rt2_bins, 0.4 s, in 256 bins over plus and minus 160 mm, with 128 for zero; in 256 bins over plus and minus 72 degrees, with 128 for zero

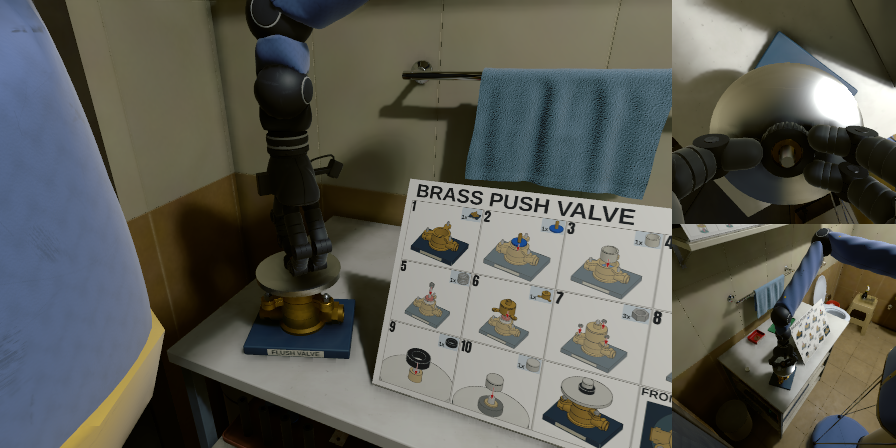R 606 17 934, -2 0 -100, -68 -73 1, 32, tips 0 -28 158, 15 27 160, -15 27 160. Camera 69 -281 1276, 84 36 -42, 37 -93 -4

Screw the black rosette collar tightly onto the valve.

0 128 127 128 127 127 54 226 128 128 128 128 128 128 128 128 128
